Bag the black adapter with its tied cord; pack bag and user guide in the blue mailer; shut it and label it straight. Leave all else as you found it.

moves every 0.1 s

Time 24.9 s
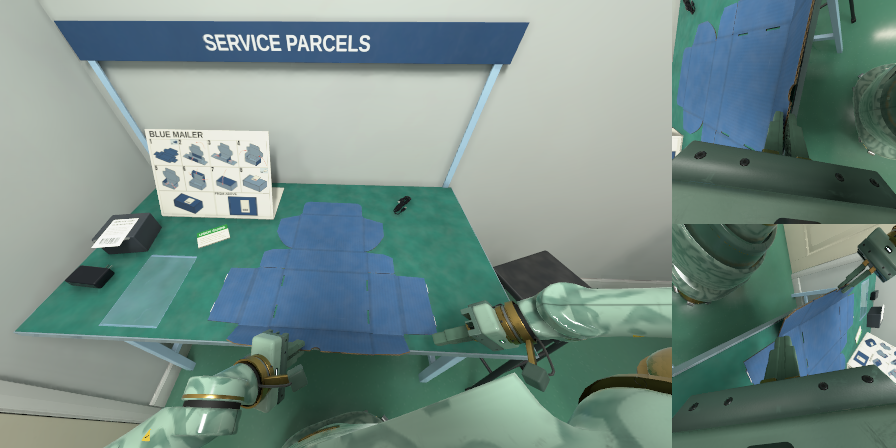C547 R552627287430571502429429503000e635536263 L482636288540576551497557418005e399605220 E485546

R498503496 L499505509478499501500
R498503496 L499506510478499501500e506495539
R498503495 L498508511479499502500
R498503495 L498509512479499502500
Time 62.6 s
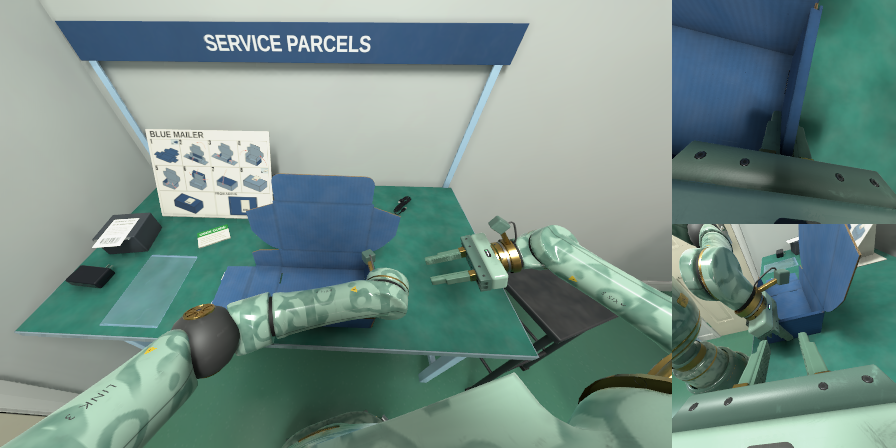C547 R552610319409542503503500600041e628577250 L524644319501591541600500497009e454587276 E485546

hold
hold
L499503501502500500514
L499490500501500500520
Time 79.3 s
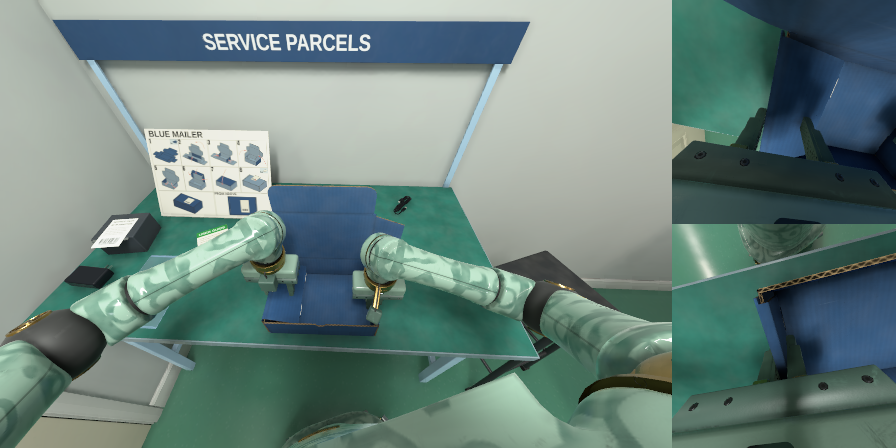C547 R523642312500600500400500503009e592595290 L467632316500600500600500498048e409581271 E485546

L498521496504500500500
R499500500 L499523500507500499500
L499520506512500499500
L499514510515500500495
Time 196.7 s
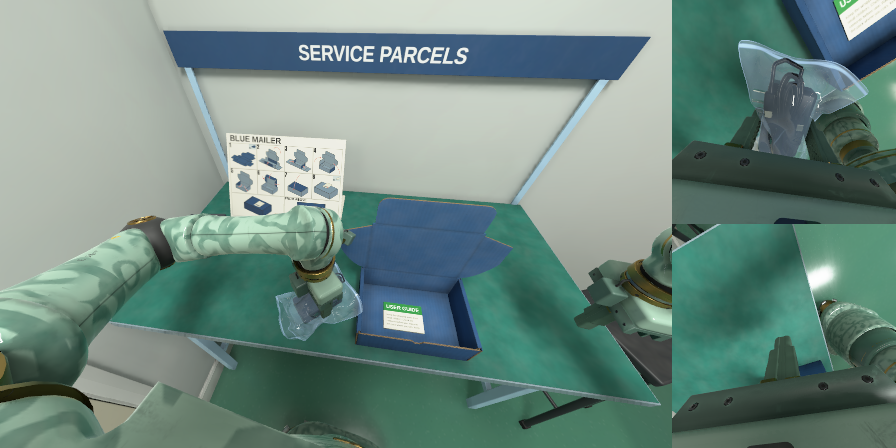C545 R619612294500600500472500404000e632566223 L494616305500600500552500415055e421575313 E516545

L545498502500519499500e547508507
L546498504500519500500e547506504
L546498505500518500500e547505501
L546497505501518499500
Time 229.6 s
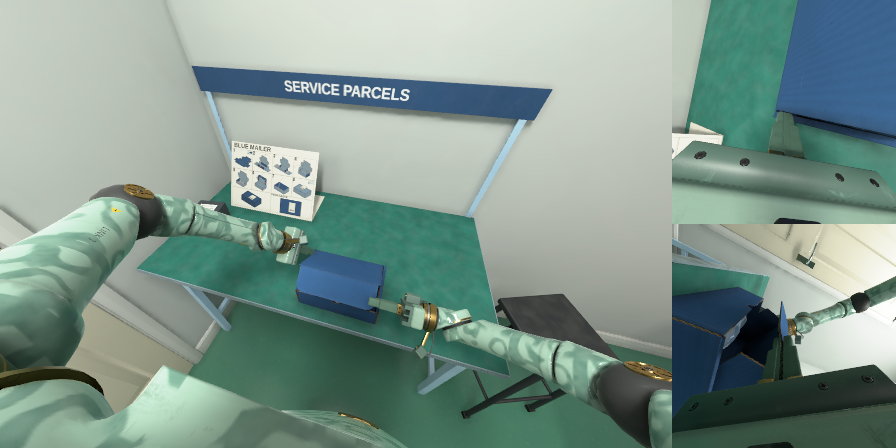C545 R522641321405500530482420443002e599591260 L481658371555576533475553419000e415562318 E516545

R499496495485499504522
R499497497491499502500
hold
R500500499
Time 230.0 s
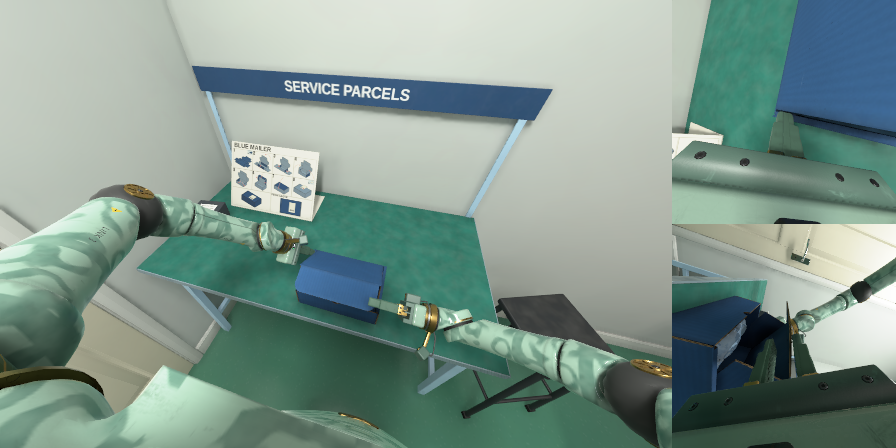C545 R522640320404500529486413452024e600589260 L481658370555576533475553419000e415562318 E516545

R503500498499500500500
R517498494495500501500
R531495490492500502500
R525495492494500502500
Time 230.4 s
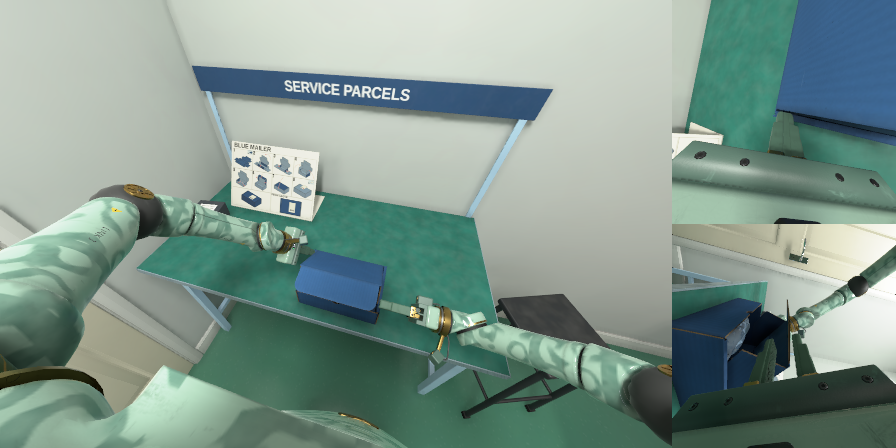C545 R530639317404501530487410459024e605587258 L481658371555576533475553419000e415562317 E516545

hold
hold
hold
hold
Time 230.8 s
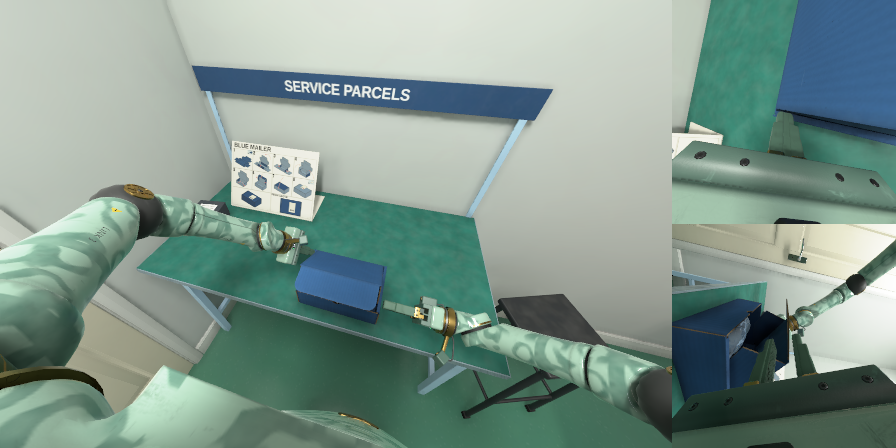C545 R531639317404500529487409460024e607586257 L481658370555576533476553419000e415562317 E516545

hold
R500500498
L500500499
R500500498
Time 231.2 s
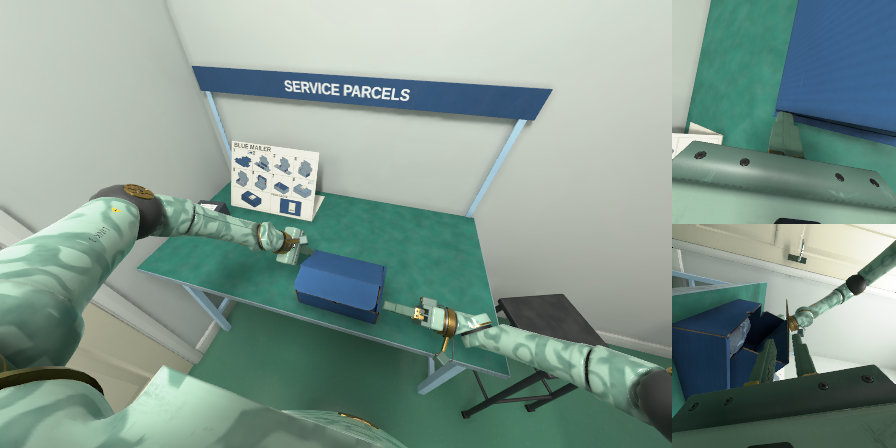C545 R531639316404500529487409460024e607586257 L481658370555576533476553419000e415562317 E516545

hold
hold
R500499500
R500495499502501496492
R501486498504502490500
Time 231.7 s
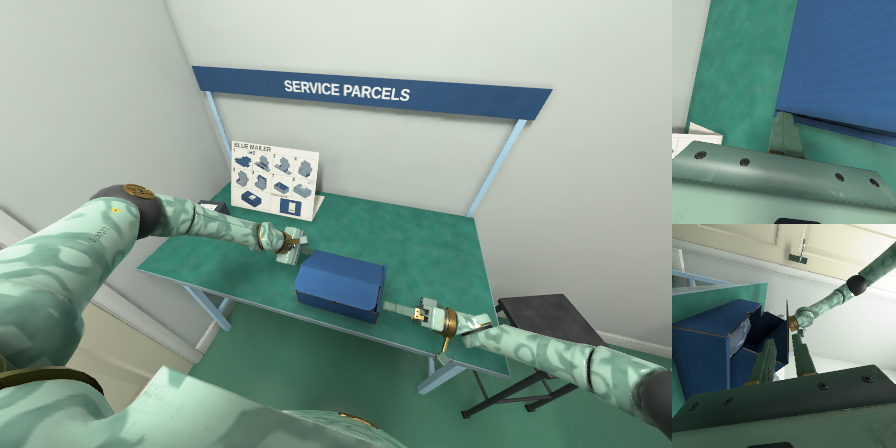C545 R531639316404501529487409460024e608585256 L481658370555576533476553419000e415562317 E516545

R503479497506503486493
R503477497507503484500 L500500499
R501479497508503484493
R498482499508504484500 L500500500
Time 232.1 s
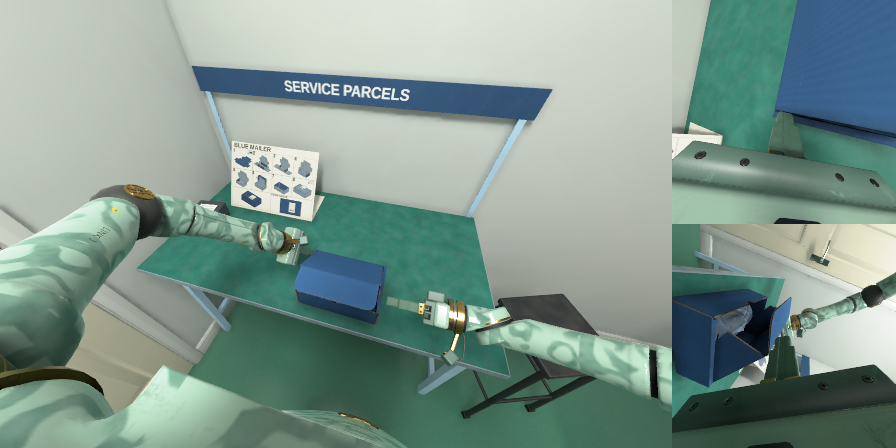C545 R531630315409520535464420452000e619574252 L481658370555576533476553419000e415562317 E516545

R494488500507504484500 L500500500
R489493502507504484500
R485498504507503484500
R483500506507503483500 L500500500
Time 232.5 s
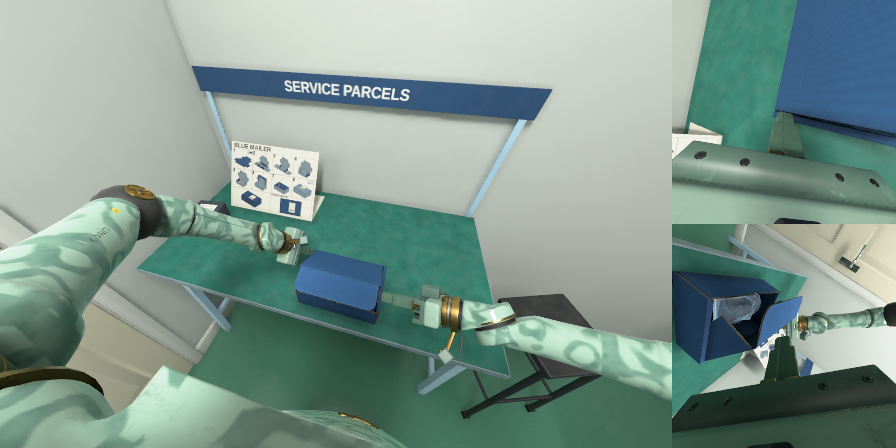C545 R527626316417536543444436447000e621570252 L481658370555576533476553419000e415562318 E516545

R482501506507504483500
R481501506507504484500
R482502506507504484500 L500500499
R482501506508504484500
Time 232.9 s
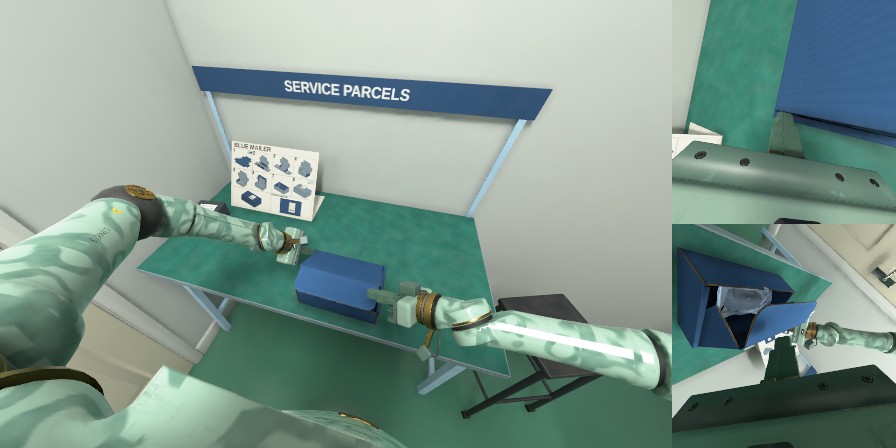C545 R520627318428548551430454445000e616572258 L481658370555576533476553419000e415562317 E516545

R482501506508504483500
R483501506507504483500
R482501506507504484500 L500500500
R481501506507504484500
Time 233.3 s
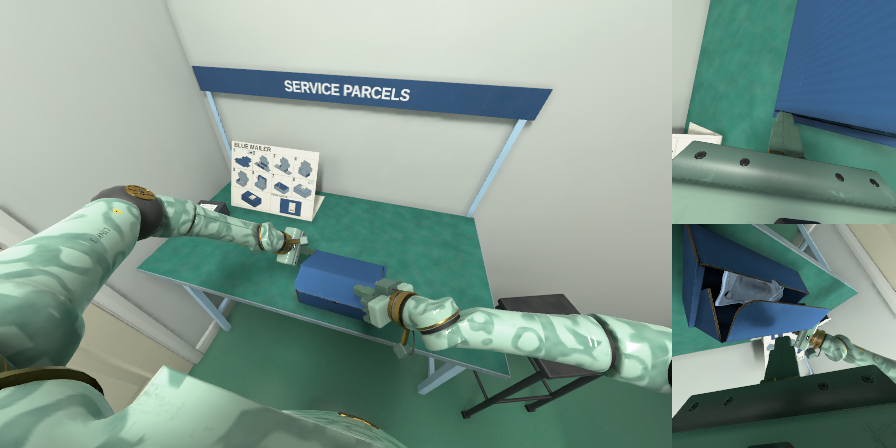C545 R512628321446558561418482446000e607575266 L481658370555576533476553419000e415563317 E516545

R475502508506503485500 L500501499
R465505512505503489500
R457508516503502493500e451513521
R453510517e449510519
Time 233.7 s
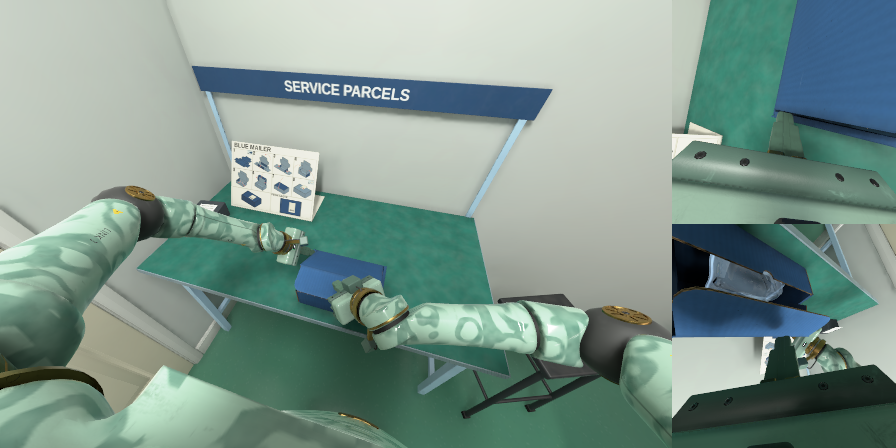C545 R500630325458561567415498448000e589580275 L481659370555576533476553419000e415563317 E516545

R463508513e461506512
R481503506e481503505
hold
hold
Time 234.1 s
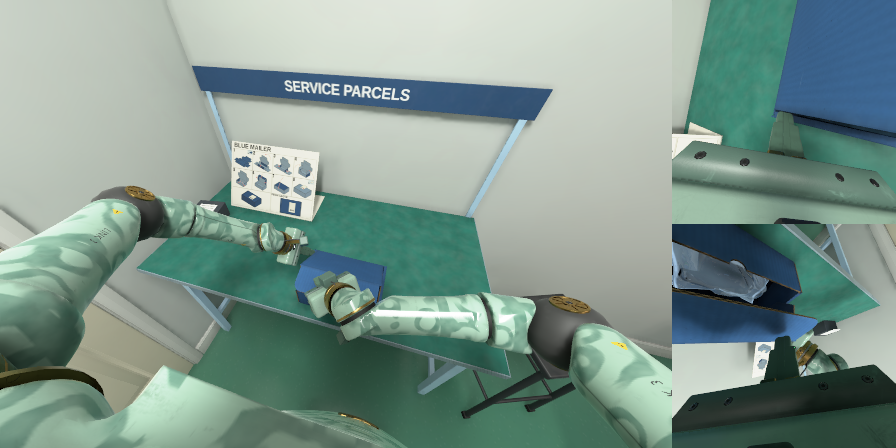C545 R488632329460562567414500448000e579581278 L481658370555576533476553419000e415563317 E516545

R501500500
hold
hold
L501502499
L501503499
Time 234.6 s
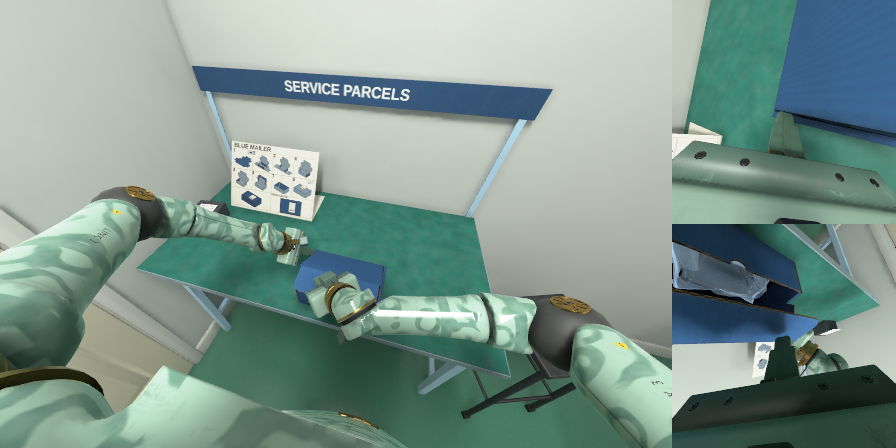C545 R488632330459562567414500448000e579581278 L481659371555576533476553419000e415563317 E516545

L501503499
hold
L501503499
hold
R500501500
R501510502501500500500 L501504499
R502519504
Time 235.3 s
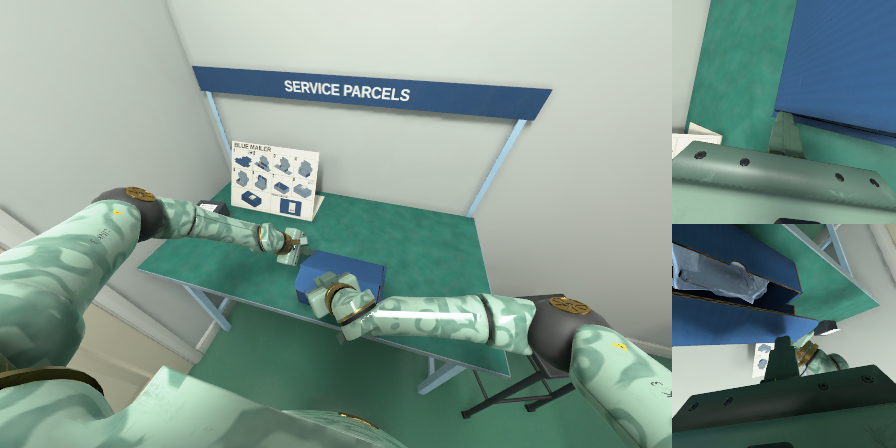C545 R488634330459561568414500448000e579582278 L481659371556576533476553419000e415563317 E516545

R503523508 L501505499
R504522512
R505521514e494502500
R505520513e494501501
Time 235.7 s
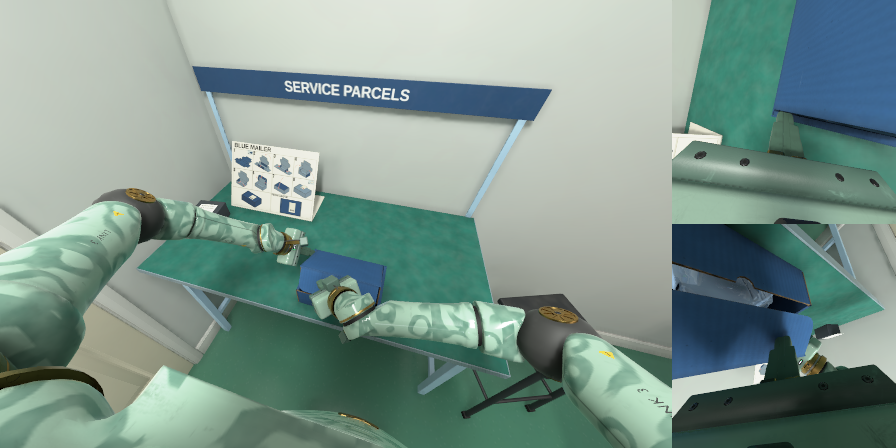C545 R489643334459561568415500448000e577585277 L481659371556576534476554419000e415564317 E516545

R503520507
R501524499
R500526495
R499525495
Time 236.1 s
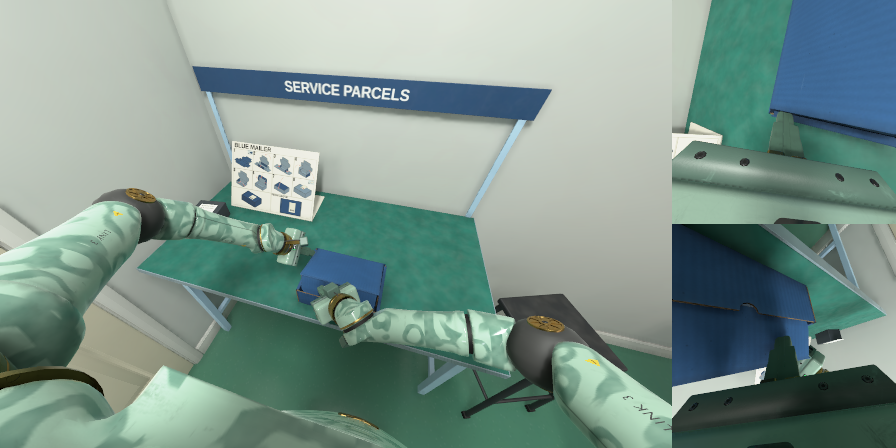C545 R489652333458561568415500448000e574590274 L481659371556576534476554419000e415564318 E516545

R500515498
R501506501
hold
hold
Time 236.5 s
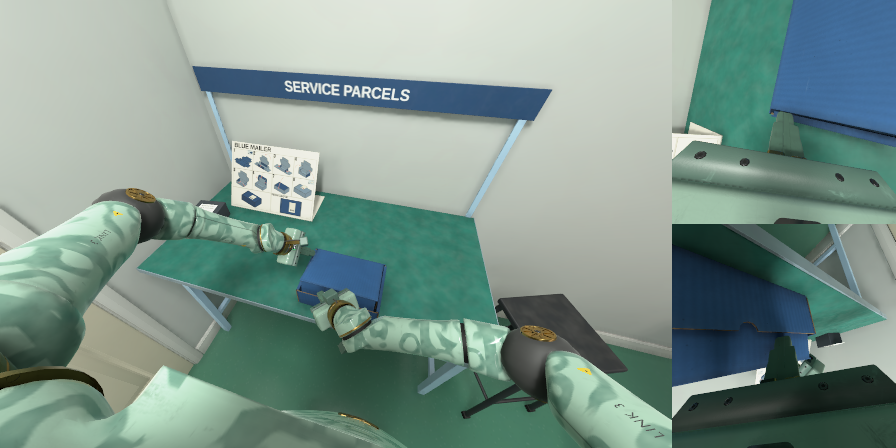C545 R488655332459561568415500448000e573592272 L481659371556576534476554419000e415564317 E516545

R506484494e512492503
R512468488e524486504
R520466500
R526478516
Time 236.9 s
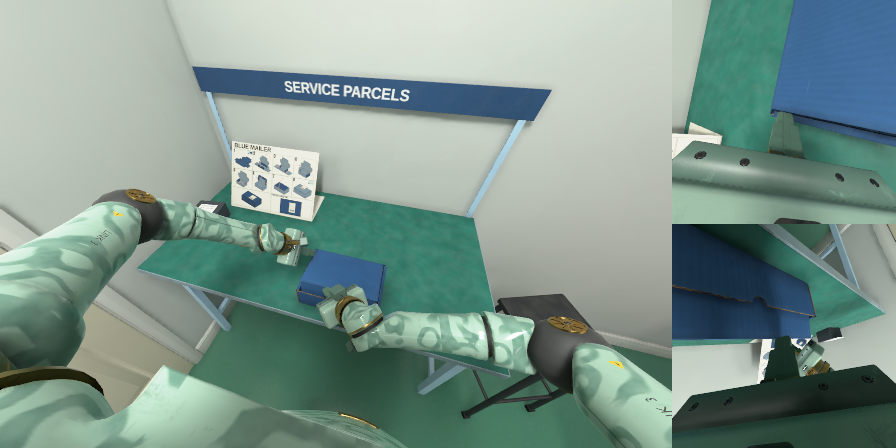C545 R495645331459561568414500449000e581588274 L481659371556576534476554419000e415564317 E516545

R519500516
R509520507
R502526499
R500524497e493511495
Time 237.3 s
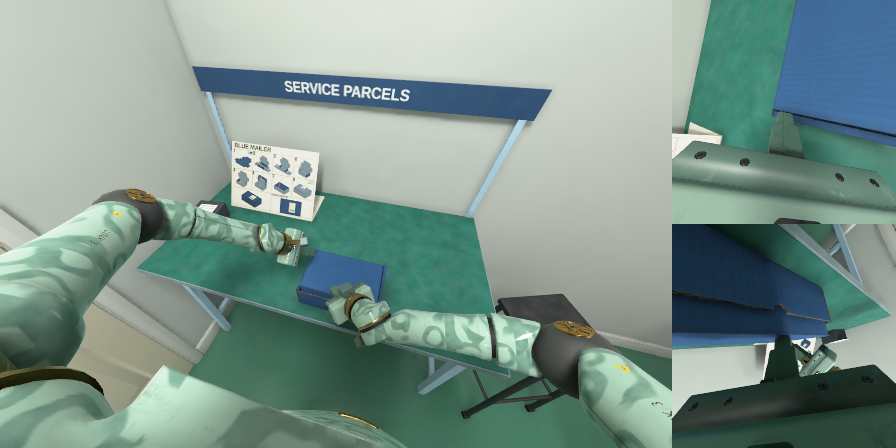C545 R498652334459561568414500448000e582588272 L481659371556576534476553419000e415564317 E516545

R499521498
R499518498
R500510499
hold
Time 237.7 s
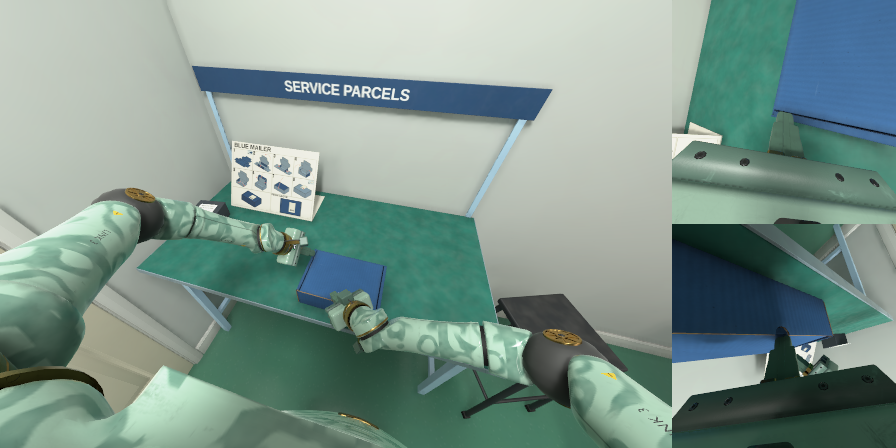C545 R498657333459561568414500449000e580591271 L481659371556576534476553419000e415564317 E516545

hold
R505485495 L502485501
R510469490 L503465503
R512461488e526481503 L503452505
